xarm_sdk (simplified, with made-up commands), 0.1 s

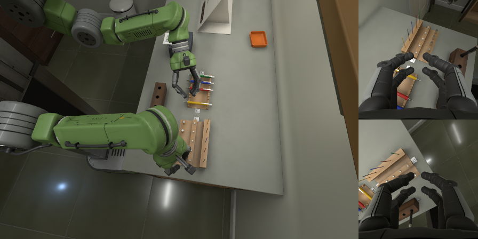R 520 -218 163, 11 -8 -99, -62 -79 0, 12, tips 18 -15 146, 18 14 147, -18 14 147, -18 -14 147. L 549 39 152, 20 -68 -71, -96 -29 1, 18, tips 19 16 146, 18 -17 147, -18 -17 146, -18 17 147. Base. Camera 561 -296 716, -7 37 -93, 100 6 -5
right.set_servo_cartesian([519.7, -218.0, 162.5, -179.7, -7.9, -38.2])
right.set_gripper_position(84)
right.move_thumb(18.4, -14.6, 146.1)
right.move_index(18.4, 13.8, 146.6)
right.move_middle(-18.4, 14.0, 146.8)
right.move_ring(-18.4, -14.0, 146.8)
left.set_servo_cartesian([549.3, 38.7, 151.9, 179.6, -45.1, -73.0])
left.set_gripper_position(118)
left.move_thumb(18.5, 16.5, 146.3)
left.move_index(18.4, -17.1, 146.6)
left.move_middle(-18.4, -16.6, 146.4)
left.move_ring(-18.4, 17.2, 146.6)
base.move(0.0, 0.0, 0.0)

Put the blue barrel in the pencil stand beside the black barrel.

right.set_servo_cartesian([519.4, -217.9, 162.5, -179.7, -7.9, -38.2])
right.set_gripper_position(85)
right.move_thumb(18.4, -14.5, 146.1)
right.move_index(18.4, 14.2, 146.9)
right.move_middle(-18.4, 13.7, 146.9)
right.move_ring(-18.4, -13.7, 146.9)
left.set_servo_cartesian([565.3, 63.8, 144.6, 180.3, -33.5, -63.0])
left.set_gripper_position(117)
left.move_thumb(18.5, 15.9, 146.2)
left.move_index(18.4, -16.3, 146.5)
left.move_middle(-18.4, -16.1, 146.3)
left.move_ring(-18.4, 17.5, 146.4)
base.move(0.2, 0.1, 0.0)
